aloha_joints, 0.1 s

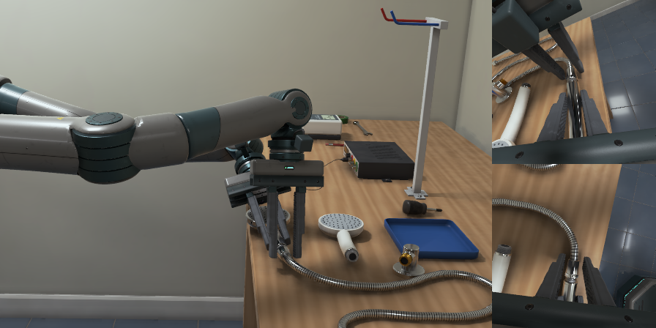R joints 93 31 -84 55 -108 106 113, 770 -404 34, -4 -30 -95, -100 4 2, 33. L joints 72 -19 -39 33 -104 59 -72, 771 -332 25, 13 -85 -51, -96 2 -27, 25. Torso joints 559. Camera 495 -1458 529, 18 94 -29, 98 -17 4
[1.250, -0.331, -0.675, 0.579, -1.817, 1.032, -1.248, 0.19, 1.616, 0.535, -1.470, 0.954, -1.889, 1.842, 1.975, 0.26, 0.559]

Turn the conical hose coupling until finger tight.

[1.250, -0.332, -0.673, 0.577, -1.814, 1.033, -1.253, 0.00, 1.587, 0.712, -1.445, 1.342, -1.978, 1.687, 2.190, 0.26, 0.559]
